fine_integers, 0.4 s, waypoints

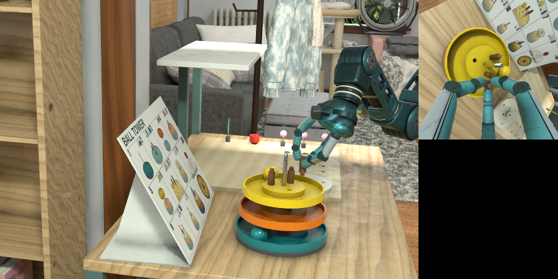R 468 418 188, 52 -6 -85, 35 -90 27, 11, tips 0 -14 152, 12 7 152, -12 7 153. Base. Camera 431 1729 585, 18 -95 -27, -98 -20 3
46761,41789,18843,27980,6225,7674,1128,0,-1447,15184,1209,698,15230,-1160,670,15252,0,0,0

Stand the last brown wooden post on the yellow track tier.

48965,45704,17587,27702,7801,7957,0,0,-615,14809,213,0,14698,-45,19,14588,-1,1,1
